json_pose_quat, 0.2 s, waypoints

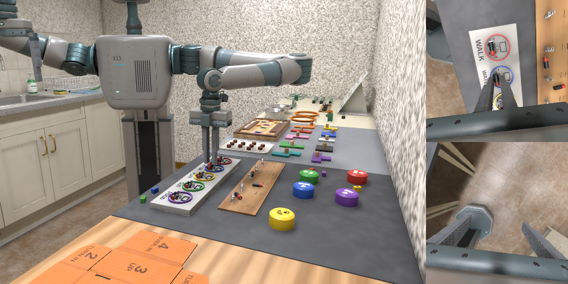R 441 -279 315, 0 0 -100, 0 -100 0, 128. L 437 313 49, 0 0 -100, 39 92 0, 17. Base. Camera 1416 322 387, -96 0 -27, 0 100 0
{"right": {"position": [0.441, -0.279, 0.315], "rotation": [0.000, -1.000, 0.000, 0.001], "gripper": 0.128}, "left": {"position": [0.437, 0.313, 0.049], "rotation": [0.001, -0.199, -0.980, 0.000], "gripper": 0.017}, "base": [0.000, 0.000, 0.000]}

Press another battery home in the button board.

{"right": {"position": [0.441, -0.279, 0.316], "rotation": [0.001, -1.000, 0.000, 0.000]}, "left": {"position": [0.438, 0.313, 0.052], "rotation": [0.000, -0.191, -0.982, 0.001]}}
